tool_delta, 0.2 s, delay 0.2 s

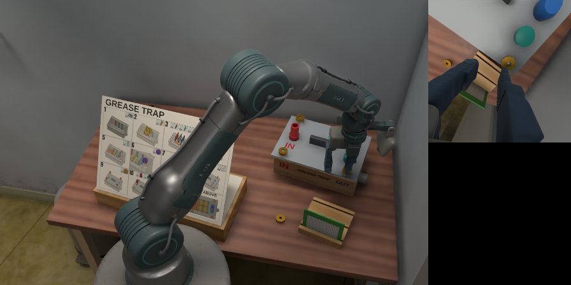R 320 1029 873, 0 100 0, 99 0 -11, 38. Base. Camera 1197, -4 72 69, 100 6 0

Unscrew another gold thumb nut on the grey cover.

R509526493499501567500 B500500500
